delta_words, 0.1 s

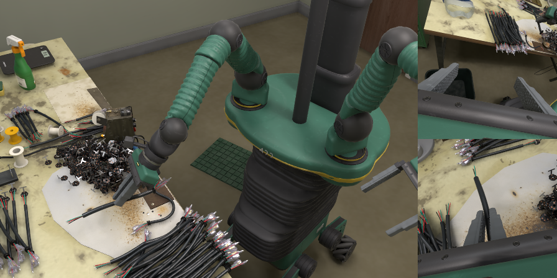R -245 957 854, -60 76 -23, -35 0 94, 11. L 405 820 704, -74 66 -8, -28 -20 94, 110. Base. Camera 1061, 0 65 76, 100 -1 0

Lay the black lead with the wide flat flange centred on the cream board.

R left 8 up 46 away 16 cw 1 close 11 L right 0 tipaway 0 B500500500
